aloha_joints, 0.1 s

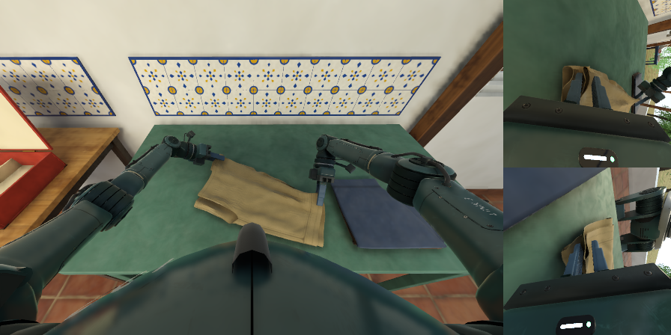R joints 65 23 -91 39 106 -110 -63, 427 -240 844, -74 15 -65, -64 13 76, 18. L joints 51 18 -42 35 99 -60 153, 641 140 845, 29 -75 -60, -32 -67 67, 19. Torso joints 454. Base. Head 0 48. Camera 108 0 1380, 67 0 -74, 0 -100 0
[0.893, 0.321, -0.739, 0.613, 1.721, -1.044, 2.673, 0.17, 1.137, 0.402, -1.587, 0.672, 1.856, -1.915, -1.091, 0.16, 0.454, 0.000, 0.000, 0.000, 0.002, 0.838]

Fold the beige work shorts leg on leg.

[0.893, 0.321, -0.739, 0.613, 1.721, -1.044, 2.673, 0.17, 1.137, 0.398, -1.587, 0.665, 1.855, -1.917, -1.094, 0.17, 0.454, 0.000, 0.000, 0.000, 0.002, 0.838]
